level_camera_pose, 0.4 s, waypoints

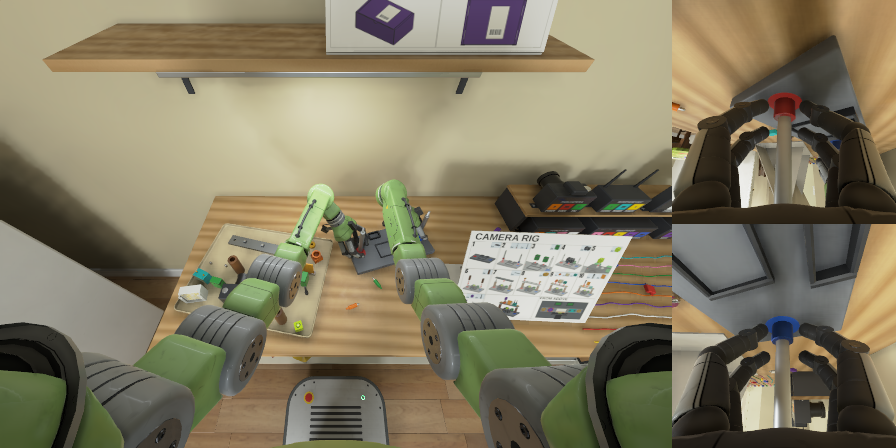R 315 731 526, 57 82 1, -3 1 100, 34, tips 19 -25 147, 18 25 147, -18 26 147, -18 -25 147. L 86 732 453, 54 82 -21, 36 1 93, 33, tips 18 24 147, 18 -25 146, -18 -26 147, -18 25 146. Base. Head 0 52. Camera 1623, 0 79 61, 100 0 0
R579683381557582501497501600034t500500500i500500500m500500500r500500500 L521683363554582479536501593033t500500500i500500500m500500500r500500500 B500500500 E500500

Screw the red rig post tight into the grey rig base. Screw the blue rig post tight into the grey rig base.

R580683382556581517471500596034 L523682364558581494510500599033t500501500 B500500499 E502500
